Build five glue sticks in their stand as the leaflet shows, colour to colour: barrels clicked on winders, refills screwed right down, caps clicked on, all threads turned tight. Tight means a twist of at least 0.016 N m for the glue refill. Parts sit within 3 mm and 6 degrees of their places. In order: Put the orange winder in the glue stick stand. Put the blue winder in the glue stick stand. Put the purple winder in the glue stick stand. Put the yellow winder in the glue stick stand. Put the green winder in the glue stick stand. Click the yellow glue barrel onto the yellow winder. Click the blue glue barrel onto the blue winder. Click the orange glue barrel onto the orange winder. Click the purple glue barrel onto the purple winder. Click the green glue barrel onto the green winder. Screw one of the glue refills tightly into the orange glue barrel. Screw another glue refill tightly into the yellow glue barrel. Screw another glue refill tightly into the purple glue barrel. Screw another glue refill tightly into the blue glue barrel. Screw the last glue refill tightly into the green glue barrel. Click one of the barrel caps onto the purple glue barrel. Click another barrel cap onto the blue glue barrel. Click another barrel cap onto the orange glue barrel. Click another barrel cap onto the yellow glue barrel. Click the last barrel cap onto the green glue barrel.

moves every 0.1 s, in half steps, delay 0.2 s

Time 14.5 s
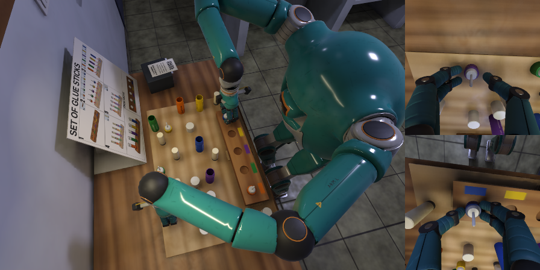C561 R523682375500600500539500408026t500478645i512521647m488521646e504602445 L475686288501600500478500598036t500527645i512474647m488474646e545621262

Rt500492500 Lt500495500i500505500m500504500
Lt500495500i500505500m500504500
Lt500499500i500502500m500505500
Lt500498499m500501500
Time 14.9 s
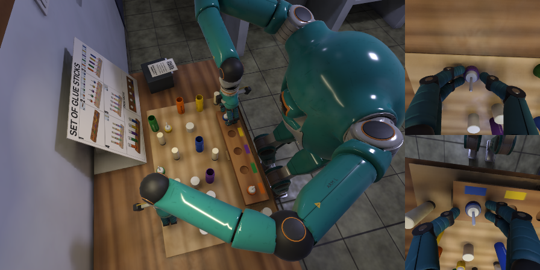C561 R523682375500600500539500408047t500467645i512532647m488531646e504602445 L475687288500600500478500598025t500521646i512479647m488479646e545622262

R500496500 L500496500t500494498i500505499m500503499
R496468500 L500472500t500489496i500508497m500506498
R486440497500496502500 L504442504
R450432490500494502500 L519416515m500507498
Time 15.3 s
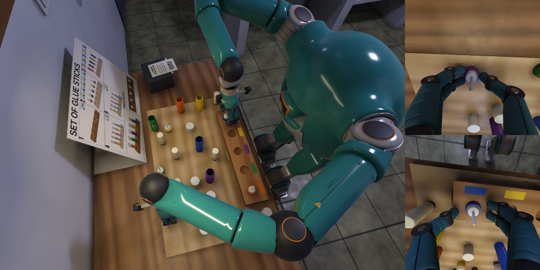C561 R523681375501600500539500408049t500466645i512533647m488533646e504602445 L475686288500600500478500598023t500520646i512480647m488480647e545622262

R413442485500492500500 L533404531t500490497i500508498m500508498e520446489
R389462480500490498500e500498496 L554420548
R377480477500490500500e493506478 L573446565t500489496i500509497m500508497
R373490477500492502500e489514468 L583474573
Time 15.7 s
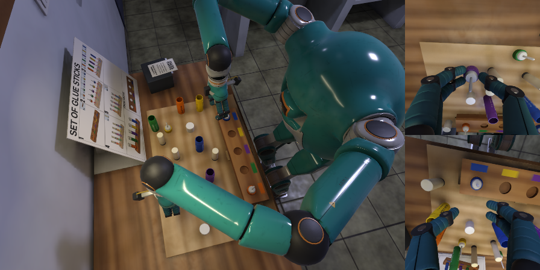C561 R506666372501600500544499410049t500466645i512533647m488533646e506598447 L482666295500600500478500598022t500519645i512480647m488480647e549610260

R373494479500492502500e486520461 L587494579
R379496479500490502500e488516452 L587504579
R387500479500490502500 L587504579
R413508484500492502500 L591506580
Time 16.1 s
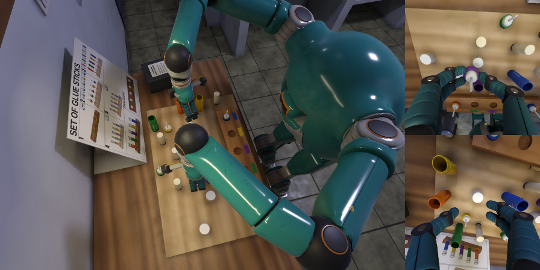C561 R479664367501600500550499414049t500466645i512533647m488533646e504601439 L501663311499600499478501598021t500519645i512481647m488480646e553607256

R443516488 L589506582
R472514495500498504500 L587514581
L585524577e475496525
L573544565e471504527
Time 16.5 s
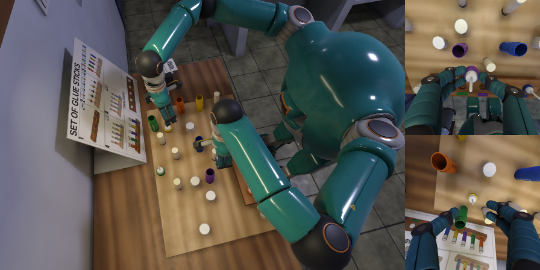C561 R466666365501600500554499416049t500466645i512533647m488533646e502605432 L518664326499600499478501598021t500519645i512481647m488480646e552606258

L556562550
L535562529
L515546513
L504526504
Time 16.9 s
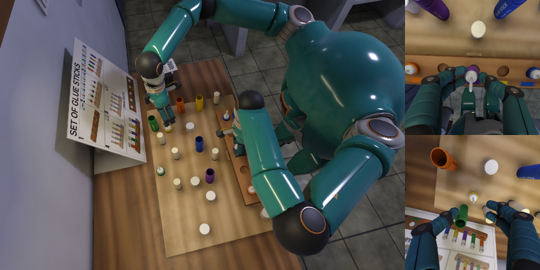C561 R466666365500600500554500416049t500466645i512533647m488533646e502605431 L533675338500600499478501598021t500519645i512481647m488480646e545607264

L500510500
hold
hold
L500500500
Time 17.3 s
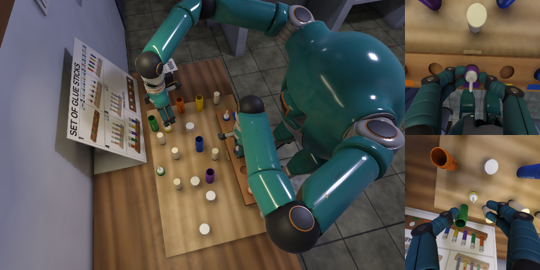C561 R465666365500600500554500416049t500466645i512533647m488533646e502605431 L534680339500600500478500598021t500519645i512481647m488480646e544611265

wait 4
L500504500
L500508500
L500512500
L500512500
hold
